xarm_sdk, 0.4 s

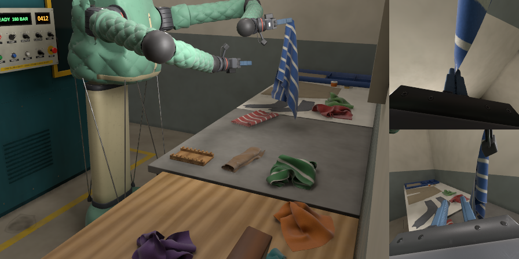R 640 191 1117, 55 84 -3, 82 -53 20, 30. L 812 261 1328, 84 52 17, -53 85 0, 2. Base. Camera 1350 -1549 1393, -47 82 -32, 86 51 2
right.set_servo_cartesian([640.0, 191.1, 1116.8, 99.1, -78.3, 138.0])
right.set_gripper_position(230)
left.set_servo_cartesian([812.2, 260.5, 1328.1, 0.8, 80.1, 32.7])
left.set_gripper_position(14)
base.move(0.0, 0.0, 0.0)

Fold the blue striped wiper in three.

right.set_servo_cartesian([649.7, 161.1, 1086.6, 140.1, -84.1, 81.2])
left.set_servo_cartesian([812.4, 260.4, 1328.2, 0.9, 80.1, 32.9])
left.set_gripper_position(0)
base.move(0.0, -0.1, 0.0)
